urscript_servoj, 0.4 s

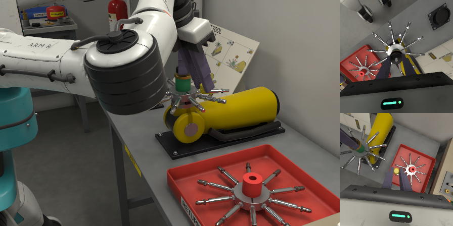R joints 92 56 -74 116 -99 89 47, 497 -222 284, 40 8 -91, 21 -98 0, 20. L joints 97 -1 -86 52 -86 98 -152, 548 -12 251, 0 0 -100, 44 90 0, 38. Torso joints 364. Camera 117 -881 581, 37 82 -44, 91 -42 -3
servoj([1.6017, 0.9804, -1.2955, 2.0305, -1.7355, 1.5510, 0.8190]) # right
rq_move(214) # right
servoj([1.7003, -0.0184, -1.5026, 0.9083, -1.5057, 1.7043, -2.6562]) # left
rq_move(180) # left
set_torso([0.364])

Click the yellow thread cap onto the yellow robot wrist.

rq_move(255) # right
rq_move(156) # left
